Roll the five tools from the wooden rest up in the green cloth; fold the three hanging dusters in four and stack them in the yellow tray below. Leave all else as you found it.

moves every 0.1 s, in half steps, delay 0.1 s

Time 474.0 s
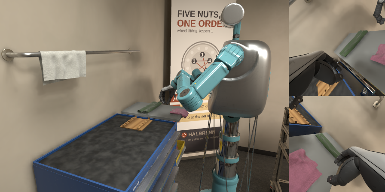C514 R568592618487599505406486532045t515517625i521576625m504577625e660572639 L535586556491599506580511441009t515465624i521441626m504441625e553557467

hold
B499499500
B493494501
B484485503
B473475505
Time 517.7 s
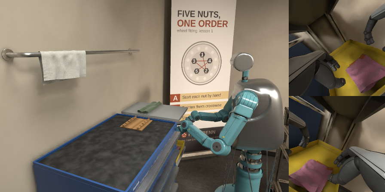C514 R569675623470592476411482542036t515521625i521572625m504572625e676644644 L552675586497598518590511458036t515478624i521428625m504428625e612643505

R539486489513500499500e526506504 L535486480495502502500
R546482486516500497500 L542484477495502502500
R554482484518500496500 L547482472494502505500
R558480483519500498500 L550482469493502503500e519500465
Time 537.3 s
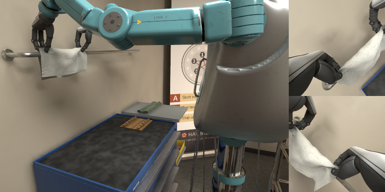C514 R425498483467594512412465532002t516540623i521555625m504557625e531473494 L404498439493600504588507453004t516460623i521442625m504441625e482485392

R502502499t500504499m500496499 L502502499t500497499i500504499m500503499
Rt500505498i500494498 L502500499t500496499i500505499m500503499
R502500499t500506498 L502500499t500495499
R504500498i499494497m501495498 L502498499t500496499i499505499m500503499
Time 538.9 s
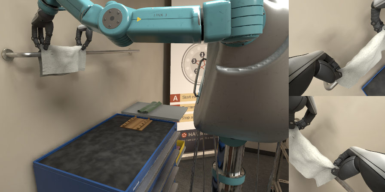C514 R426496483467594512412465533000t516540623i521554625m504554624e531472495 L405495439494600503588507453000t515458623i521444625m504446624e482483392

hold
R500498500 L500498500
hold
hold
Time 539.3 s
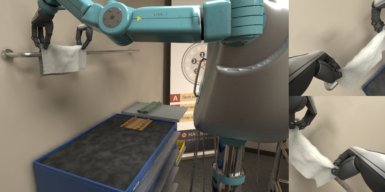C514 R427496483467594512412465533000t516540623i521554625m504554624e532472495 L405495439494600503588507453000t516458623i521444625m504446624e482482392

hold
Rt501509497i499493498m500498499 Lt501492497i500508497m500502499
Rt502517493i499488495m500495497 Lt502483493i499513495m500505498
Rt503522490i498484493m500493497 Lt503479490i499516493m500506496
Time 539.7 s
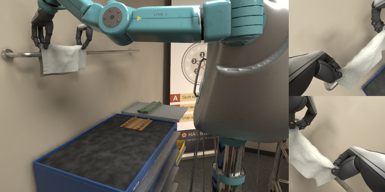C514 R427496483467594512412465533000t515541623i521553625m504553624e532472495 L405495439494600503588507453000t516458623i521444625m504446624e482482392

Lt503479490m500506497
Rt503522490 Lt503479490i499516493
Ri502483492m501494497
Rt505522490
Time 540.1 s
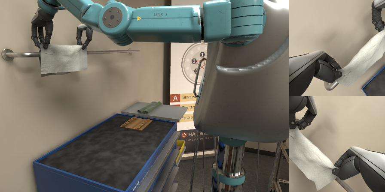C514 R427496483467594512412465533000t513541623i516554625m504552624e532472495 L405495439494600503588507453000t516457622i522444625m504448623e482482392

Ri503483493 Li498517493
Lt502479490
Lm501505498
Rt505523490
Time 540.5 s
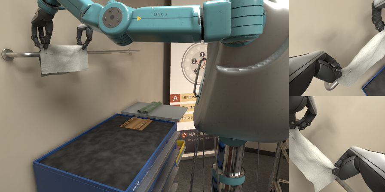C514 R427496483467594512412465533000t513541623i517553625m504552624e532472495 L405495439494600503588507453000t516456622i524445625m504448623e482482392

hold
Ri503483492 Lt502478490
Rm501493497
Ri503482492 Lm500506497
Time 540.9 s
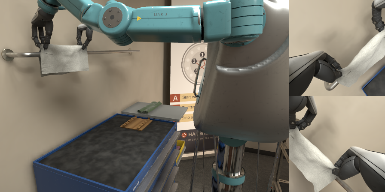C514 R427496483467594512412465533000t513541623i517554625m504552624e532472495 L405495439494600503588507453000t516456623i524445625m505448624e482482392

hold
Li496517493
hold
hold
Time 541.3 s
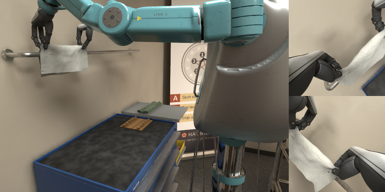C514 R427496483467594512412465533000t513541623i518553625m505553625e532472495 L405495439494600503588507453000t516456623i523445625m504448624e482482392

Lt503478489i497517492
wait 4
R500496500 L502498499
R500492500 L502494499501500502500
R502486499 L502488499502500504500
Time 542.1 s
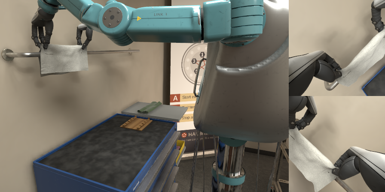C514 R427495483467594512412465533000t513541623i518553625m505553625e532472495 L405494439494600503588507453000t515456623i522445625m504448624e482483392

R502480499e506482499 L503480497502500504500
R502474499e504472494 L505474496504500505500
R503468501 L505470498505500506500
R502466499 L505468498503500507500
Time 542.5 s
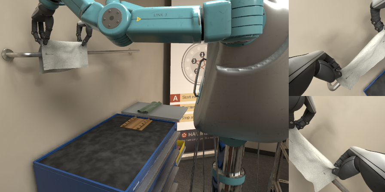C514 R427490483467594512412465532000t513541623i518553625m505553625e532467494 L406489438490599506588512453000t515456623i522445625m504448624e482483391

R502464499501500502500 L506466495503500507500
R504464498 L508466494503500507500
R508464499501500502500 L511468495503500507500
R512466497501500502500 L513466494504500509500
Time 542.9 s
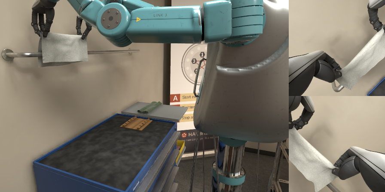C514 R428482482466593512412464532000t513541623i518553625m505553625e533464493 L407482437484598508587518454000t515456623i522445625m504448624e481484389

R514468496501500502500 L515468493506500508500
R513468494501500502500 L516468493506500508500
R515468493501500502500 L517470490504500509500
R518472492501500502500 L519474489504500509500
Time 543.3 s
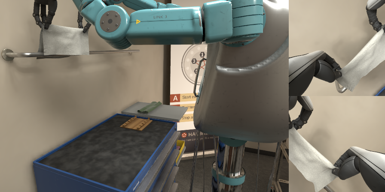C514 R431475481465593513413463532000t513541623i518553625m505553625e534460494 L410475436477597512585526455000t515456623i522445625m504448624e481486387

R523478492502500504500 L522478490504500509500
R526484490e516484530 L527484488505500506500
R530492489e518482529 L531490486505500506500
R535498486501500502500 L535498484503500507500
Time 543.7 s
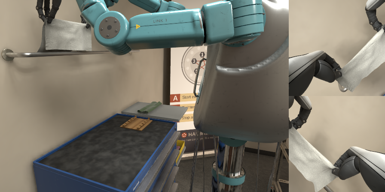C514 R436472479463592514414460532000t513541623i518553625m505553625e537457500 L416471433472595516584533456000t515456623i522445625m504448624e481491384

R538504483 L537506481502500505500
R539508485 L539508480502500505500
R541508484500500500500 L540510482502500505500
R541510484501500502500 L540510482502500505500
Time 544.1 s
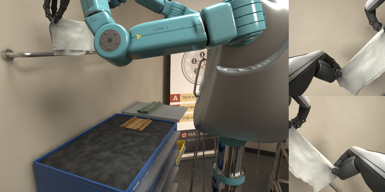C514 R444473476462591514414459531000t513541623i518553625m505553625e539456507 L424473430467593518582538457000t515456623i522445625m504448624e481499380

R537508485 L538510483502500505500
R532508488 L533508485503500503500
R526506488500500500500e508496512 L525506487503500503500
R518504492e505494506 L516506491
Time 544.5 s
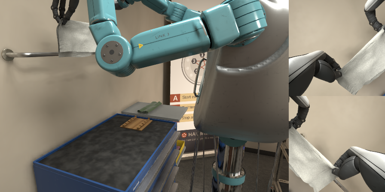C514 R451474473460591515415458531000t513541623i518553625m505552625e541456510 L431474426463591520580542458000t515456623i522445625m504448624e482505377

R511502495e504496505 L511504495
R505502498e503498503 L505500498500500500500
hold
hold
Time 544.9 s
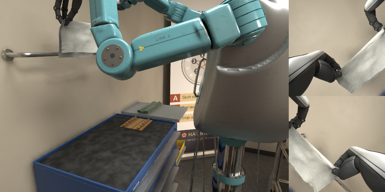C514 R453475472461591515415458531000t513541623i518553625m505552625e542456511 L432475426463591520580542458000t515456623i522445625m504448624e483506377

hold
hold
hold
hold
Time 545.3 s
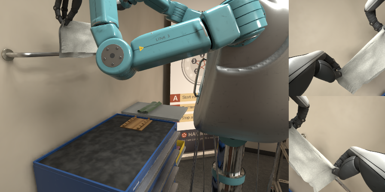C514 R453475472461591515415458531000t513541623i518553625m505552625e542456511 L432475426463591520580542458000t515456623i522445625m504448624e483506377

hold
hold
hold
hold
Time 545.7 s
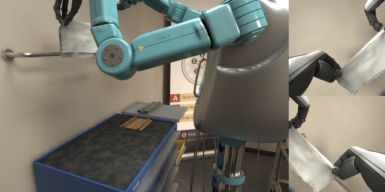C514 R453475472461591515415458531000t513541623i518553625m505552625e542456511 L432475426463591520580542458000t515456623i522445625m504448624e483506377

hold
hold
hold
hold
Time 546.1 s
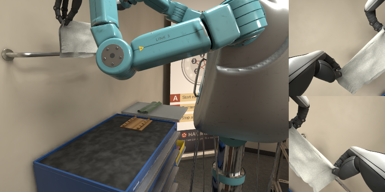C514 R453475472461591515415458531000t513541623i518553625m505552625e542456511 L432475426463591520580542458000t515456623i522445625m504448624e483506377

hold
hold
B499498501
B498494502
B497489505
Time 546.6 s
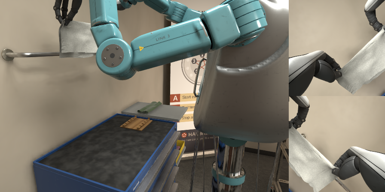C514 R453475472461591515415458531000t513541623i518553625m505552625e542456511 L432475426463591520580542458000t515456623i522445625m504448624e484506377

B495484507
L502500504 B493479509
B492474511
B491469514
